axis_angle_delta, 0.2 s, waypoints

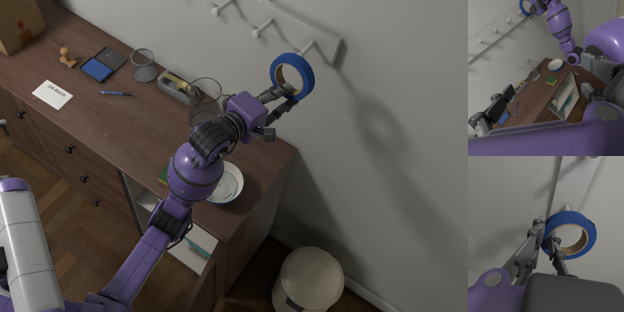R 826 -228 835, 97 -18 -18, 18 -3 98, 14. L 330 191 796, 73 -58 -36, -67 -71 -23, 128. Camera 162 -506 1733, 43 26 -86, 58 -81 4

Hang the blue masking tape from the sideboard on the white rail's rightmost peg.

right position: 1.8 0.4 -0.5; rotation: 0.09 -0.32 0.94 4.2; gripper: 0.1
left position: 0.0 0.0 0.0
